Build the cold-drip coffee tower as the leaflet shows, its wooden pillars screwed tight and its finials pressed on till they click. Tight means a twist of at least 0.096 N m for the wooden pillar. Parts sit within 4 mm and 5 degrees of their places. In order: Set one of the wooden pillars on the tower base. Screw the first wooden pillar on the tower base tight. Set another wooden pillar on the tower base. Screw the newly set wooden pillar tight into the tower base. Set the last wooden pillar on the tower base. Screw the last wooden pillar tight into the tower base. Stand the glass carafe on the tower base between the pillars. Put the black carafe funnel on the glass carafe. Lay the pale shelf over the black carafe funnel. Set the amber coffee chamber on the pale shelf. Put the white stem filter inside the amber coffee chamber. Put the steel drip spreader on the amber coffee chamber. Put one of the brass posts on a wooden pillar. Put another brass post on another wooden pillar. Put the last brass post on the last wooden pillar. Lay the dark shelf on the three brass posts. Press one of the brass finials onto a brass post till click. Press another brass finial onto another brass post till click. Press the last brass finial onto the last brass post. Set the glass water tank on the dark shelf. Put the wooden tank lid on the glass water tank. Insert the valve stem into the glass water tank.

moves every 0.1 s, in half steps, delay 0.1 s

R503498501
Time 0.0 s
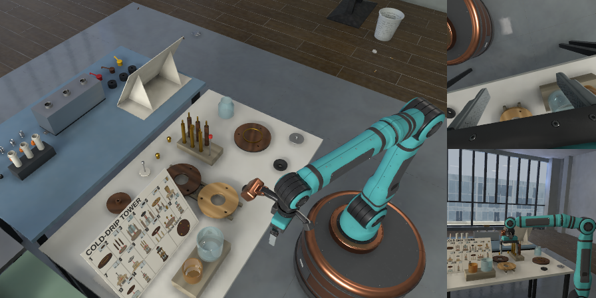C549 R553768396500600500442500418110

B504503500
B513512500
B525523500
B535532499
B539536499
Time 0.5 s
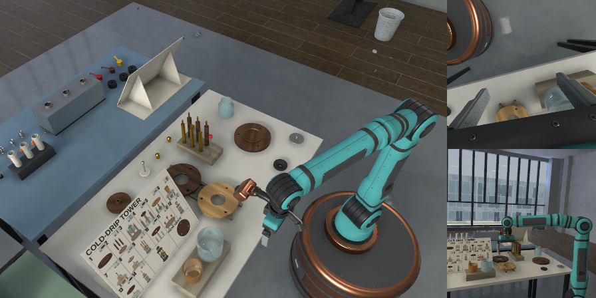C549 R541768395500600500442500418110

B537534499
B530527500
B518516500
hold
hold
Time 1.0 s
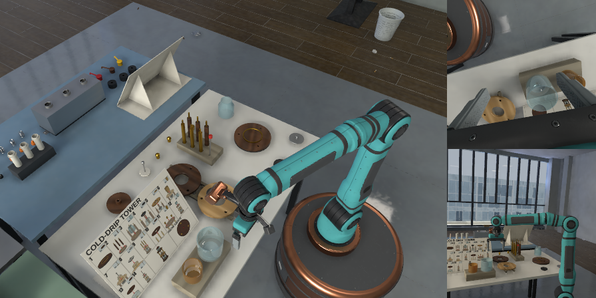C549 R524769393501600500442500418110

hold
hold
hold
hold
hold
R495486522
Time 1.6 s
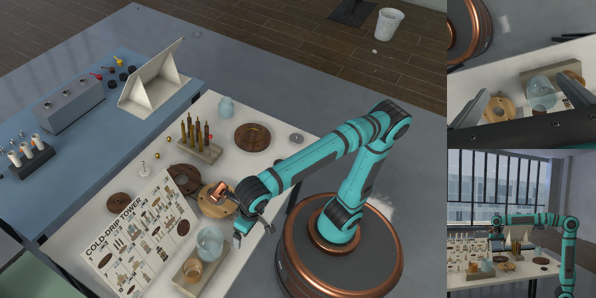C549 R524768393500600500442500418110

R487474546500498500460
R478470584500492500460
R471478610500488500460
R465488626501484502460
R462494632501482502467
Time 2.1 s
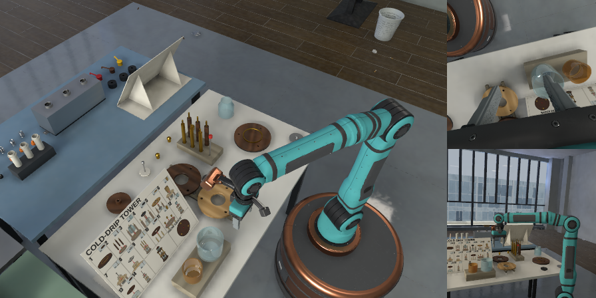C549 R519764411501600500447500415049

R460498633501480502500
R460500633501478502500
R460504633501478502500
R460504633501480502500
R461506635503480501500
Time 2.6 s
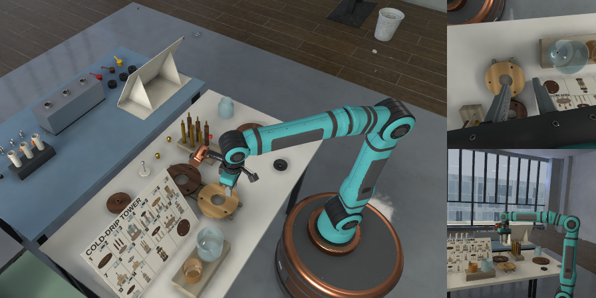C549 R510765440500600499461499408037

R461506635503480501500
R463506634503478501500
R462506632501480502500
R460506633501480502500
R460506633501480502500
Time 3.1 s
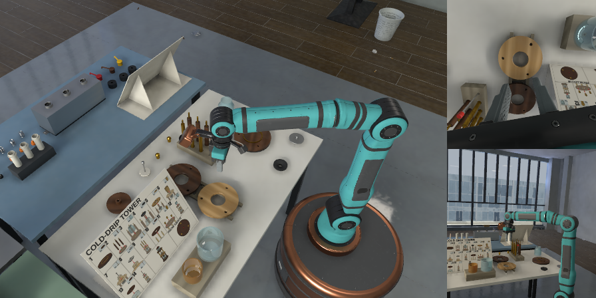C549 R501767469500600499476499403037

R461506635503478501500
R461506635503478501500
R460506633503478501500
R460506633500480500500
R460506633500480500500
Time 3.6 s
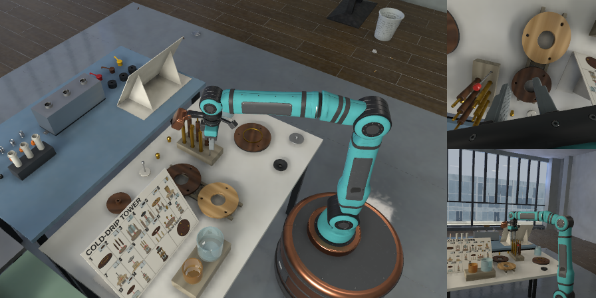C549 R492769498500600499492499400037

R461506635501480502500
R463508634503478501500
R463508634503478501500
R460512633502480499500
R461514631501482502500
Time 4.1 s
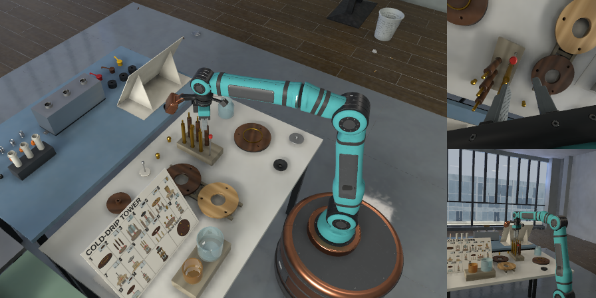C549 R483771527500600499508499400037

R464518621501484502500
R471520605501488502500
R479522578
R488520551
R495514525
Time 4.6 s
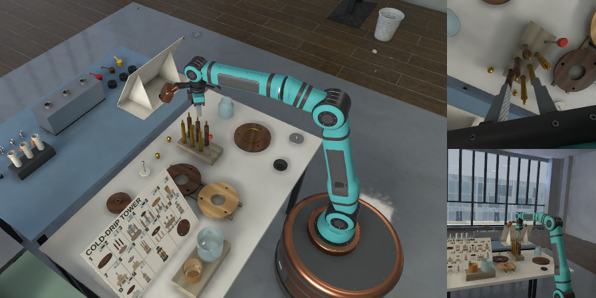C549 R476776549500600499516499401037

hold
hold
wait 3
R503496498
R503494498
hold
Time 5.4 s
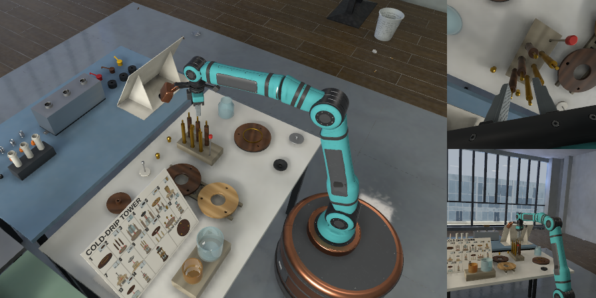C549 R476777550500600500516500401037

hold
hold
R501520502502498499500
R500546500
R500576500
R500588500
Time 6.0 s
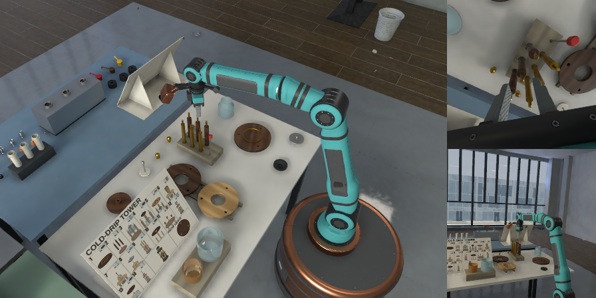C549 R476781550500600500517500401037

R503586501
R503574501
R503554501
R502538499
R502526499
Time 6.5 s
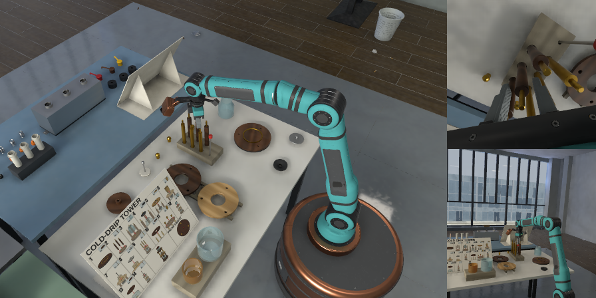C549 R475798550500600500517500401037

R502522499
hold
hold
R503498501
R503498501500500500473
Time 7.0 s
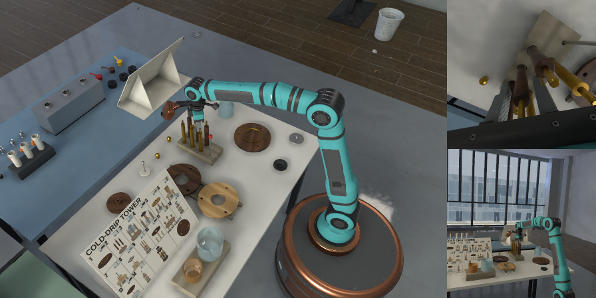C549 R475802550500600500517500401037

hold
hold
hold
hold
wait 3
R502474499
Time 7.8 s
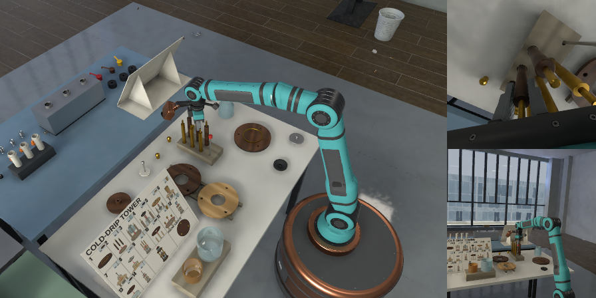C549 R475802550500600500517500401021

R502448499
R504422499
R508410502
R530402509500494500500
R555404519500484500500
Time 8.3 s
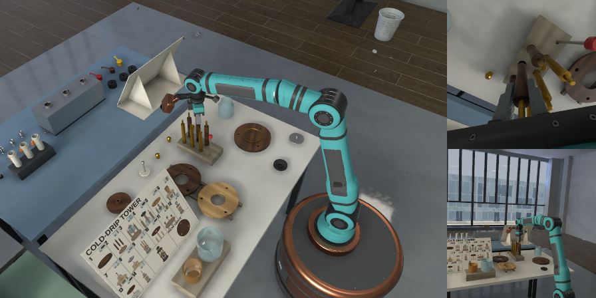C549 R477787550500600501518500402021

R588426529500462500500
R608456534500440500500
R621488538499424498500
R624504541499416498500
R624514541499414498500
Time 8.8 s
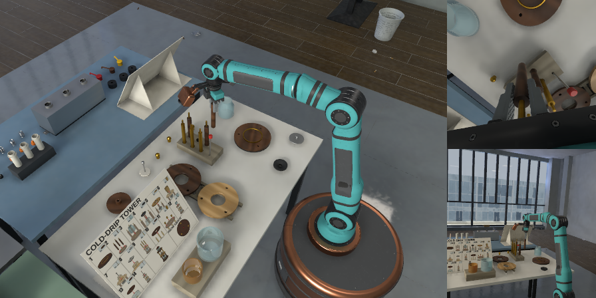C549 R499779558500600500559500419021

R624518541502414499500
R624518541502414499500
R626518540502414499500
R626518540499414498500
R626520540501414497500
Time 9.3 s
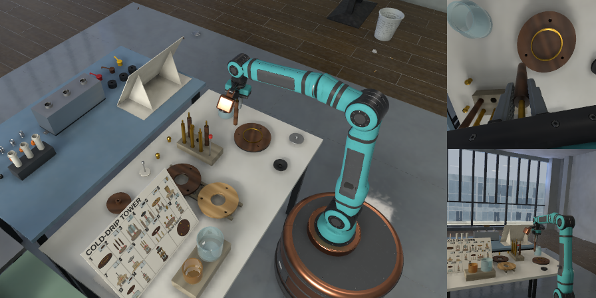C549 R526783567499600500596501473021

R624522541501414497500
R622524540501416497500
R609530536501428497500
R593534530502444499500
R562536519502466499500
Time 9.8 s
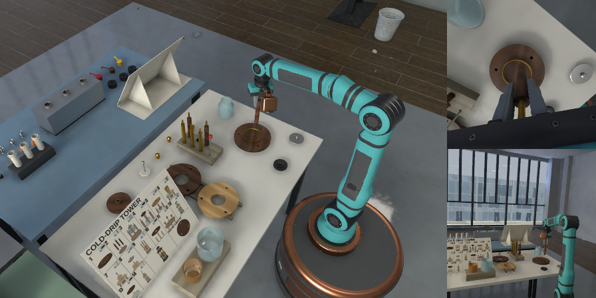C549 R551789575499600500595501531021

R535532510
R514522503
hold
R502500499500500500500
hold
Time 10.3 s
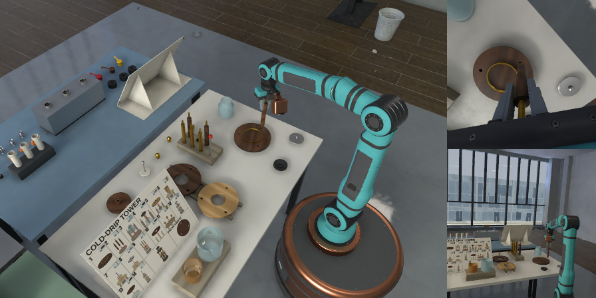C549 R556794577500600500592500538021

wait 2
R499502498
R497506499
R497510499
R497510499
R499508498
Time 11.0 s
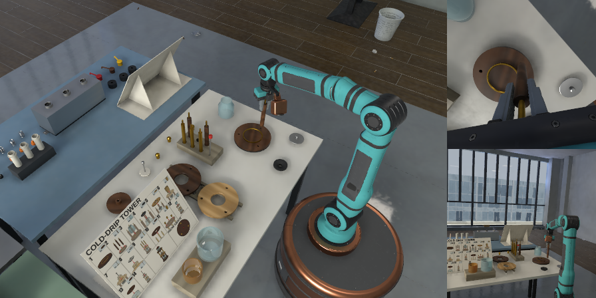C549 R555796577499600500592500538021

R499508498
R499510498
R499510498
R499510498
R499510498
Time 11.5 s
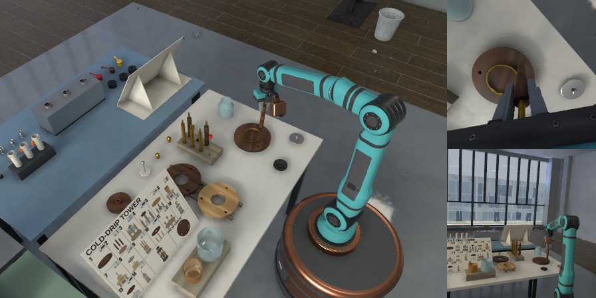C549 R555798577500600500592500538021

R500510500
R502510499
hold
R501498497
hold
hold
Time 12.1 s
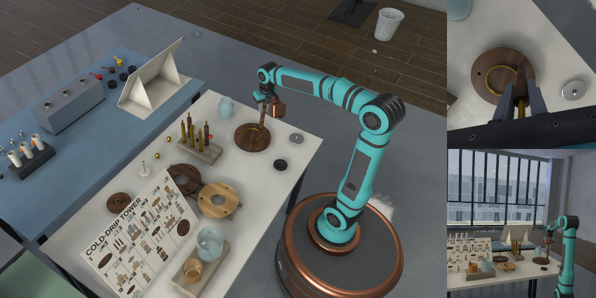C549 R555800577500600500592500538021

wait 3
R502498499500544500500
R502498499500590500500
R500498500500624500500
R499498498500630500500
R499498498500632500500
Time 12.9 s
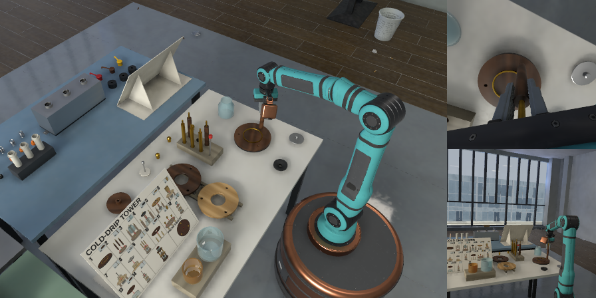C549 R555800577500600500599500486021

R499498498500632500500
R499498498500632500500
R497498499500632500500
R497498499501632502500
R497498499501632502500
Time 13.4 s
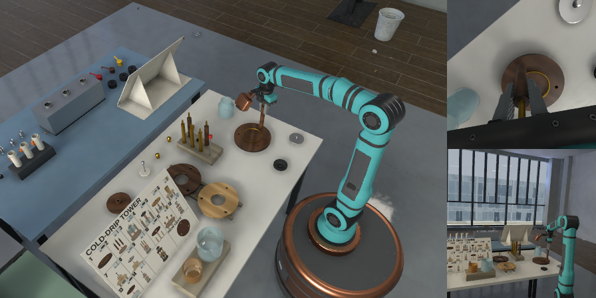C549 R555800577501600500540500409021

R498498497501630502500
R497498499501630502500
R497498499501632502500
R497498499501632502500
R497498499501632502500
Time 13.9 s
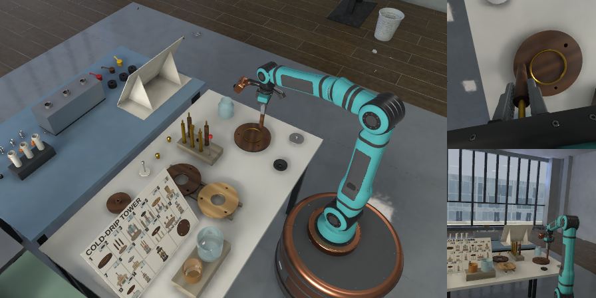C549 R555800577500600499444500417021

R497498499501632502500
R498498501503632501500
R498498501502632499500
R498498501502632499500
R501498502502632499500
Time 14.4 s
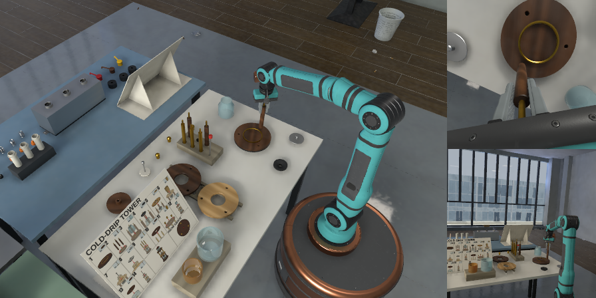C549 R555800576500600499400500504021

R501498502502632499500
R501498502502630499500
R501498502502630499500
R503498501500632500500
R503498501500632500500
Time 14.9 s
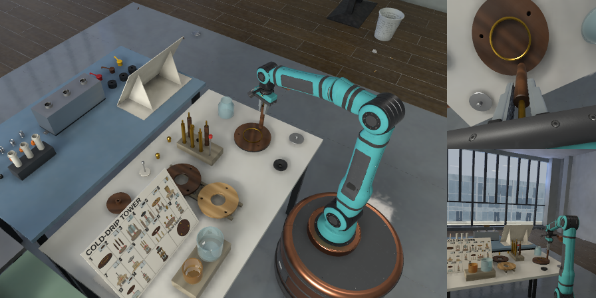C549 R554800577499600500450500587021

R503498501500632500500
R504498499500632500500
R503498498500624500500
R503498498500586500500
R503498498500544500500
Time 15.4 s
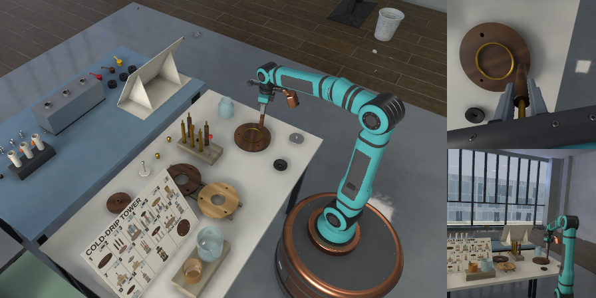C549 R554800577500600500546500589021

hold
hold
hold
R502498499500500500500
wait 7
R502498499500494500510
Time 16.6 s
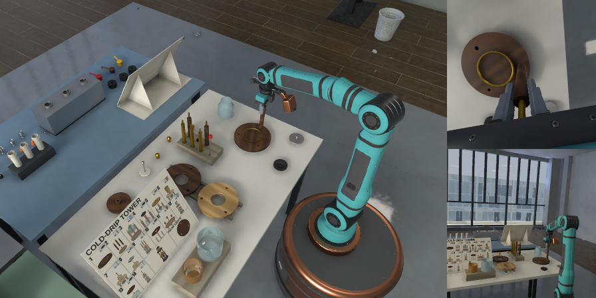C549 R554800577500600500556500583021

R501498497500460500500
R502498496500422500500
R502498496500390500500
R503498498500376500500
R502498499502370499500
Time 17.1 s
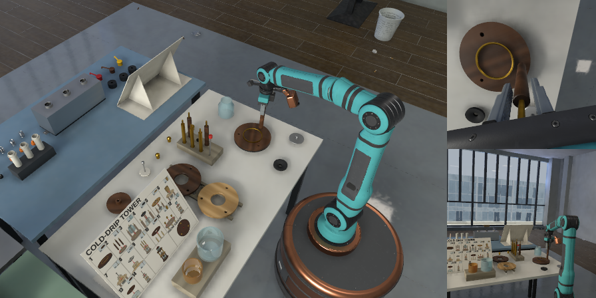C549 R555800577499600500511501599031

R501498497502368499500
R501498497502368499500
R501498497500368500500
R502498499501368502500
R502498499501368502500
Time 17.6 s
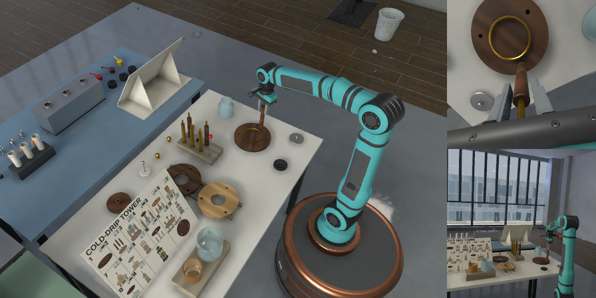C549 R555800577500600499422501562031

R502496499501368502500
R501496497500368500500
R501498497500368500500
R501498497500368500500
R502498499501368502500
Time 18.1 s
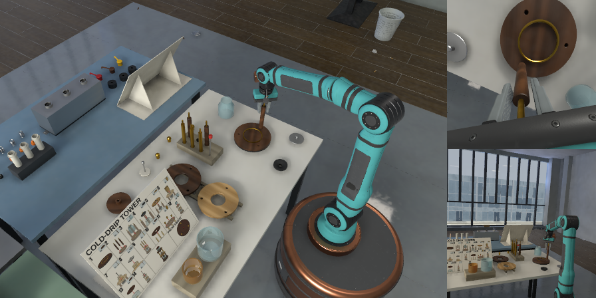C549 R555800577501600499406500466031

R502496499501368502500
R502498499501370502500
R502498499500370500500
R500498500500368500500
R500498500497368499500
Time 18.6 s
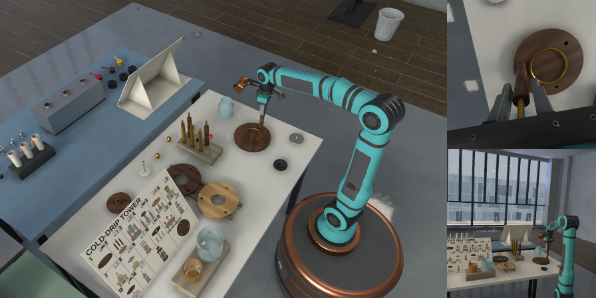C549 R555800577500600501479501402031

R501498497497368499500
R501498497500368500500
R501496497500368500500
R502496499500368500500
R500498500499370498500
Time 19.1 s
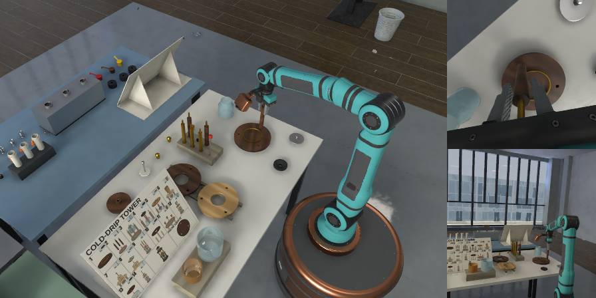C549 R555800577500600501573500431031

R502498499499370498500
R501498497499368498500
R501498497500370500479
R502498499500432500500
R502498499500522500500
